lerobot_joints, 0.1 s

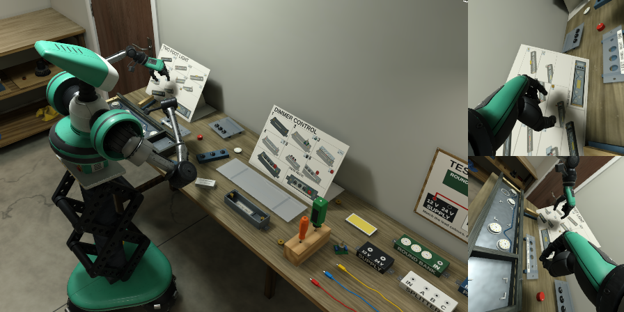R joints 42 32 -43 128 50 -71 -3, 409 27 1035, 27 16 -95, 37 90 25, 0, tips 10 45 121, 21 49 124, 7 44 67, -10 42 60, -21 40 54. L joints 45 65 -29 98 84 -58 -37, 567 319 1056, 35 7 -93, -61 77 -18, 33, tips 13 -13 124, 16 -80 126, 6 -44 74, -10 -41 65, -21 -40 59. Torso joints 303. Base. Camera -557 -1527 2232, 52 58 -62, 75 -66 2
{"right_j1.pos": 41.9, "right_j2.pos": 32.2, "right_j3.pos": -43.5, "right_j4.pos": 128.1, "right_j5.pos": 49.6, "right_j6.pos": -70.8, "right_j7.pos": -2.7, "right_grip.pos": 0, "right_thumb_x.pos": 10.3, "right_thumb_y.pos": 45.0, "right_thumb_z.pos": 121.1, "right_index_x.pos": 20.7, "right_index_y.pos": 48.8, "right_index_z.pos": 124.4, "right_middle_x.pos": 6.6, "right_middle_y.pos": 43.8, "right_middle_z.pos": 67.5, "right_ring_x.pos": -10.0, "right_ring_y.pos": 41.6, "right_ring_z.pos": 59.7, "right_little_x.pos": -21.1, "right_little_y.pos": 40.1, "right_little_z.pos": 54.1, "left_j1.pos": 45.2, "left_j2.pos": 65.0, "left_j3.pos": -29.2, "left_j4.pos": 98.2, "left_j5.pos": 83.9, "left_j6.pos": -57.6, "left_j7.pos": -37.4, "left_grip.pos": 35, "left_thumb_x.pos": 13.2, "left_thumb_y.pos": -13.4, "left_thumb_z.pos": 123.8, "left_index_x.pos": 16.3, "left_index_y.pos": -79.8, "left_index_z.pos": 125.7, "left_middle_x.pos": 6.1, "left_middle_y.pos": -43.7, "left_middle_z.pos": 74.2, "left_ring_x.pos": -9.8, "left_ring_y.pos": -40.6, "left_ring_z.pos": 65.4, "left_little_x.pos": -21.1, "left_little_y.pos": -39.7, "left_little_z.pos": 58.9, "t1.pos": 303.0, "forward.pos": 0.0, "left.pos": 0.0, "turn_left.pos": 0.0}

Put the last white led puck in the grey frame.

{"right_j1.pos": 41.7, "right_j2.pos": 36.6, "right_j3.pos": -37.6, "right_j4.pos": 128.1, "right_j5.pos": 51.9, "right_j6.pos": -71.3, "right_j7.pos": -0.9, "right_grip.pos": 1, "right_thumb_x.pos": 13.2, "right_thumb_y.pos": 44.1, "right_thumb_z.pos": 121.6, "right_index_x.pos": 20.6, "right_index_y.pos": 49.0, "right_index_z.pos": 124.4, "right_middle_x.pos": 6.6, "right_middle_y.pos": 43.7, "right_middle_z.pos": 67.6, "right_ring_x.pos": -10.1, "right_ring_y.pos": 41.5, "right_ring_z.pos": 60.2, "right_little_x.pos": -21.3, "right_little_y.pos": 39.7, "right_little_z.pos": 54.2, "left_j1.pos": 42.5, "left_j2.pos": 64.9, "left_j3.pos": -29.1, "left_j4.pos": 94.6, "left_j5.pos": 90.1, "left_j6.pos": -59.5, "left_j7.pos": -52.2, "left_grip.pos": 34, "left_thumb_x.pos": 13.7, "left_thumb_y.pos": -14.2, "left_thumb_z.pos": 124.5, "left_index_x.pos": 16.1, "left_index_y.pos": -80.0, "left_index_z.pos": 125.7, "left_middle_x.pos": 6.1, "left_middle_y.pos": -43.7, "left_middle_z.pos": 74.7, "left_ring_x.pos": -9.8, "left_ring_y.pos": -40.6, "left_ring_z.pos": 65.7, "left_little_x.pos": -21.2, "left_little_y.pos": -38.7, "left_little_z.pos": 59.8, "t1.pos": 303.0, "forward.pos": -0.1, "left.pos": -0.1, "turn_left.pos": 0.0}
